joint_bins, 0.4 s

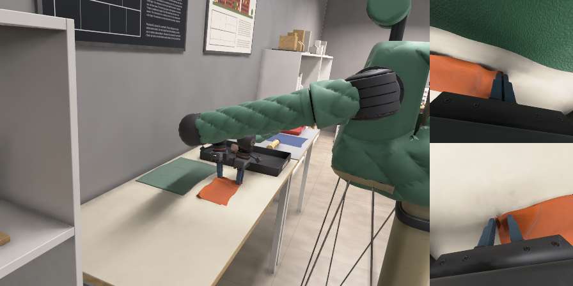R joints 62 44 -93 117 60 -76 70, 600 -115 13, 3 5 -100, -13 99 5, 26. L joints 71 13 -98 85 -99 85 80, 705 -110 17, -19 10 -98, 11 -99 -12, 2. Torso joints 781. Base. Camera 5 1236 618, 47 -84 -28, -86 -50 8

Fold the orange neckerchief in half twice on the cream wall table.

127 128 129 128 130 132 127 43 128 128 128 128 128 128 128 10 128 128 128 128
